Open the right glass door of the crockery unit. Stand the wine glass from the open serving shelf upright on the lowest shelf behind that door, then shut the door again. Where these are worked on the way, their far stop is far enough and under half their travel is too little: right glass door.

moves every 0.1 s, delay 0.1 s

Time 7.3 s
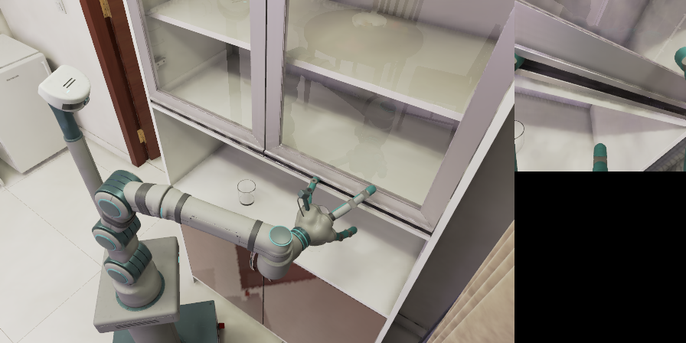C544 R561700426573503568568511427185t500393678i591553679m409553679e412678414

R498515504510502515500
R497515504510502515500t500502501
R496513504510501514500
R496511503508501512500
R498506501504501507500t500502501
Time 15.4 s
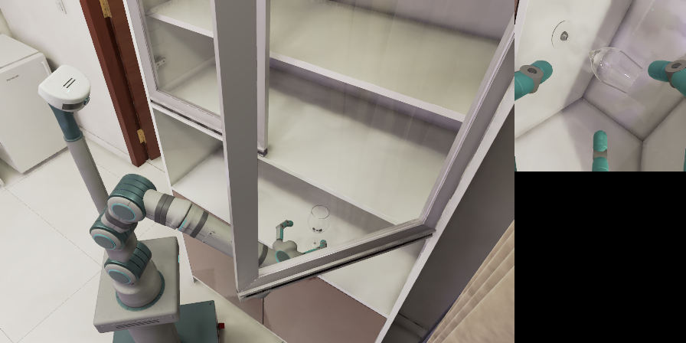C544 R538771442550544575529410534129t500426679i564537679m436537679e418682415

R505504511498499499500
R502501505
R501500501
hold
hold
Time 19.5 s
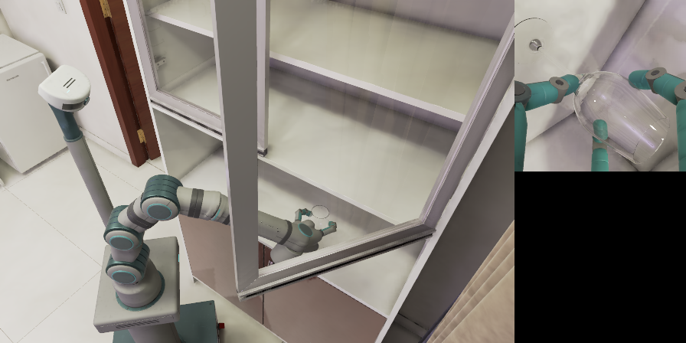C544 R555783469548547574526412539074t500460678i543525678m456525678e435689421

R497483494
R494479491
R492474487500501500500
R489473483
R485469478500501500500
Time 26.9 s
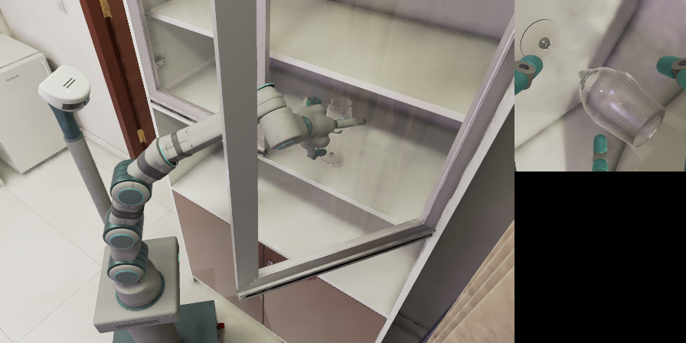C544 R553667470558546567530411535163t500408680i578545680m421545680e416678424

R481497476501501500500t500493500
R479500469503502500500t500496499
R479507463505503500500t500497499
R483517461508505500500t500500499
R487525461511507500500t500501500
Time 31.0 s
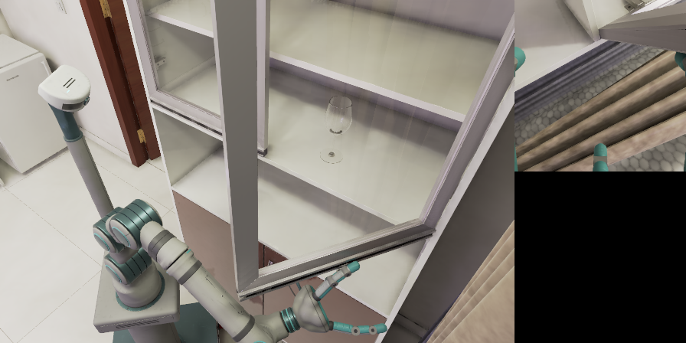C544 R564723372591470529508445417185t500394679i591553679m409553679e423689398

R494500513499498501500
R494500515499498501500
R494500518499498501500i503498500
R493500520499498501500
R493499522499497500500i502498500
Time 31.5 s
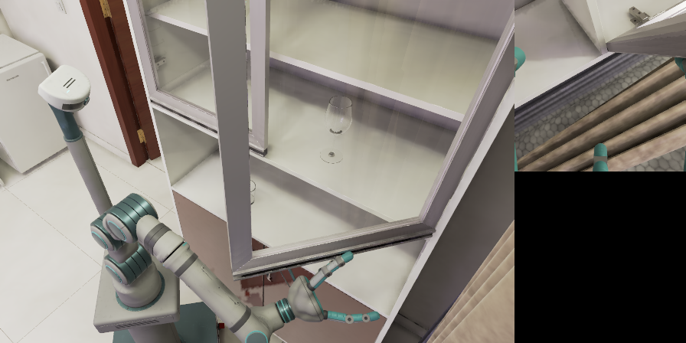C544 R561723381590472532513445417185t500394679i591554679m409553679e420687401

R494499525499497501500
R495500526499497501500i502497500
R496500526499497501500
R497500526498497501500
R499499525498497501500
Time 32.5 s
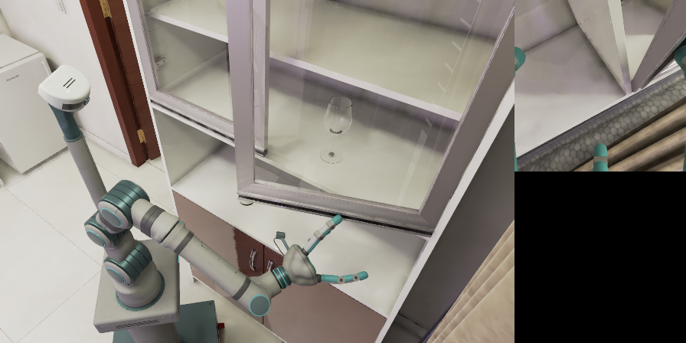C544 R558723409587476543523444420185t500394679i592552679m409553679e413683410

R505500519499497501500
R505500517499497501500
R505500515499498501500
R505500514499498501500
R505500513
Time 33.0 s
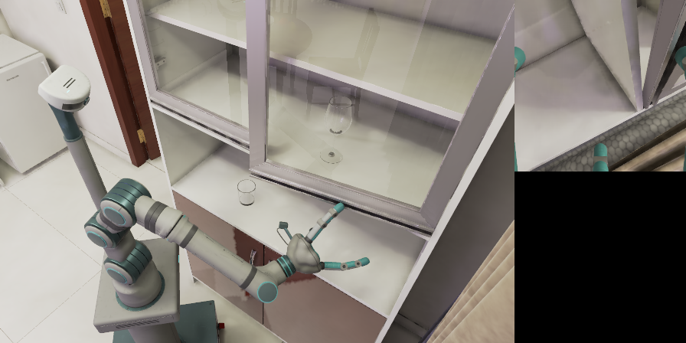C544 R561723419585478547528444422185t500394679i592553679m409553679e414683412

R505500511500499501500
R504500510500498501500
R504500509
R504500508
R504499508500499500500
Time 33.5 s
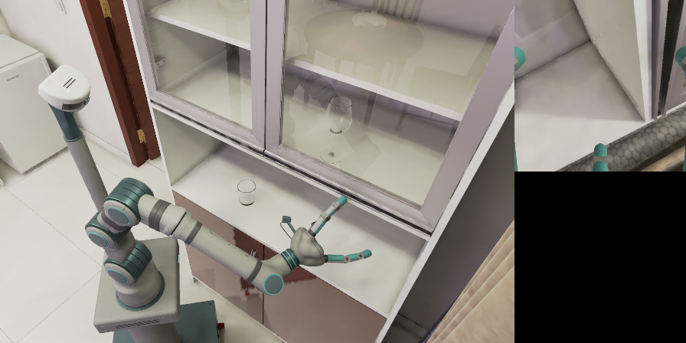C544 R564723425585479549530444423185t500394679i592553679m409553679e416684412

R504499506
R502500503
hold
hold
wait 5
R493503495
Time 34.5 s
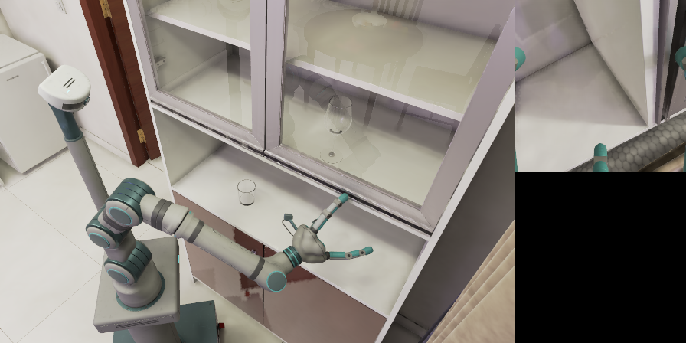C544 R565723427584479550531444423185t500394679i592553679m409553679e417684412

R486506489
R481508484
R477509481
R475510479
R475510479
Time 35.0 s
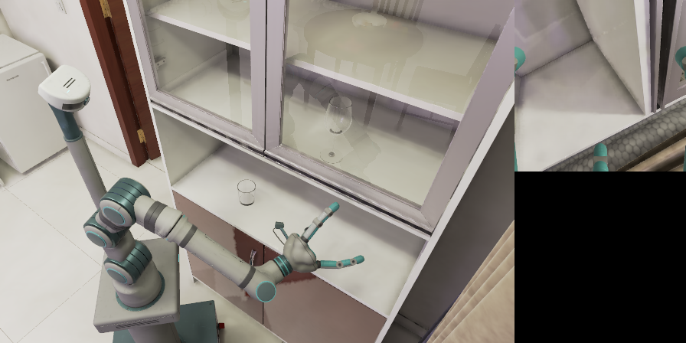C544 R557727420584479550531444423185t500394679i592553679m409553679e413683412

R478509481e494496498
R482507485
R487506490
R491503493
R496502496
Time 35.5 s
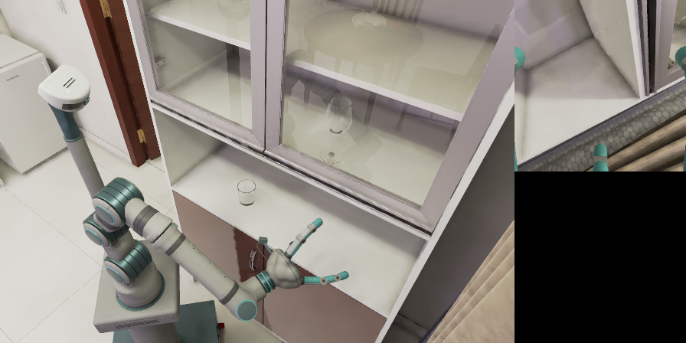C544 R545731411584479550531444423185t500394679i592553679m409553679e410682411

hold
hold
hold
hold
hold
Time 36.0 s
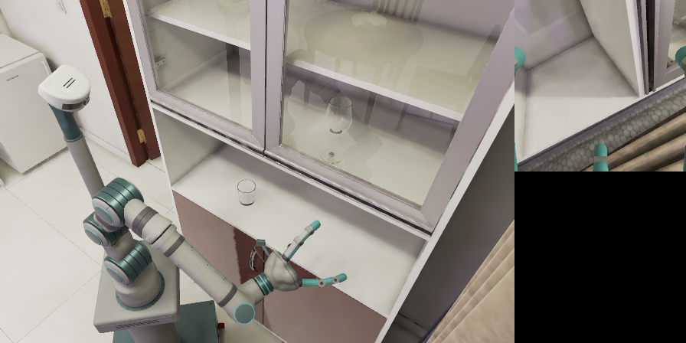C544 R544732410584479550531444423185t500394679i592553679m409553679e409682411

hold
hold
hold
hold
hold
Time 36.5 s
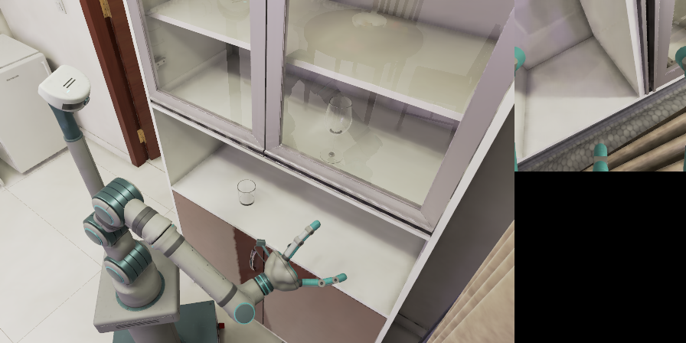C544 R544732410584479550531444423185t500394679i592553679m409553679e409682411

done
